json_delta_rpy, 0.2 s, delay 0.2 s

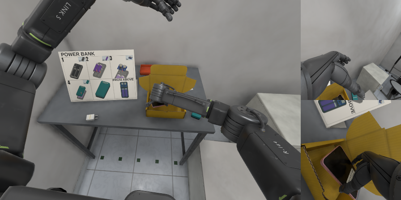R 602 -13 946, 13 -40 -91, 95 32 0, 45, tips 12 -1 104, 12 76 105, 6 38 52, -9 36 47, -18 35 43. L 554 -3 1382, -16 -80 -58, -98 21 -2, 81, tips 13 10 103, 18 -89 104, 3 -89 105, -11 -90 102, -24 -88 86. Base. Head 7 50. Camera 132 10 1501, 63 8 -77, 12 -99 0

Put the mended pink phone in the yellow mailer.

{"right": {"position": {"x": 0.3, "y": 0.0, "z": -27.6}, "rotation": {"roll": 0.0, "pitch": 0.0, "yaw": -0.2}, "grip": 0.38}}
